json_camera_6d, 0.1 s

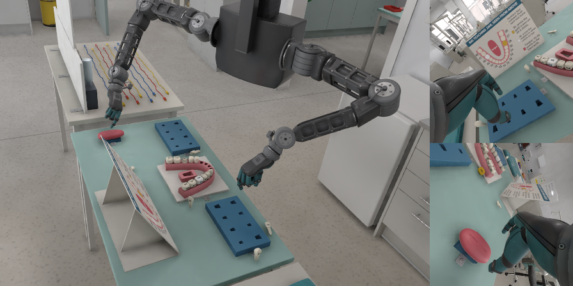R -488 -103 1838, -50 82 29, 45 53 -72, 52, tips 15 1 125, 15 92 125, 6 43 74, -10 40 66. L 123 153 1441, -9 83 55, 90 -17 40, 28, tips 15 -17 124, 15 -77 125, 6 -43 74, -10 -40 66. Base. Camera 1082, 9 -83 -55
{"right": {"position": [-0.488, -0.103, 1.838], "rotation": [0.739, 0.228, 0.634, 0.452, 0.530, -0.718], "gripper": 0.052, "thumb": [0.015, 0.001, 0.125], "index": [0.015, 0.092, 0.125], "middle": [0.006, 0.043, 0.074], "ring": [-0.010, 0.040, 0.066]}, "left": {"position": [0.123, 0.153, 1.441], "rotation": [-0.426, -0.528, 0.735, 0.900, -0.166, 0.403], "gripper": 0.028, "thumb": [0.015, -0.017, 0.124], "index": [0.015, -0.077, 0.125], "middle": [0.006, -0.043, 0.074], "ring": [-0.010, -0.040, 0.066]}, "base": [0.000, 0.000, 0.000]}

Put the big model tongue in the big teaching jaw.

{"right": {"position": [-0.493, -0.105, 1.839], "rotation": [0.750, 0.242, 0.616, 0.426, 0.535, -0.730], "gripper": 0.052, "thumb": [0.015, 0.001, 0.125], "index": [0.015, 0.092, 0.126], "middle": [0.006, 0.043, 0.075], "ring": [-0.010, 0.041, 0.065]}, "left": {"position": [0.123, 0.153, 1.441], "rotation": [-0.426, -0.528, 0.735, 0.900, -0.166, 0.403], "gripper": 0.028, "thumb": [0.015, -0.017, 0.124], "index": [0.015, -0.077, 0.125], "middle": [0.006, -0.043, 0.074], "ring": [-0.010, -0.040, 0.066]}, "base": [0.000, 0.000, 0.000]}
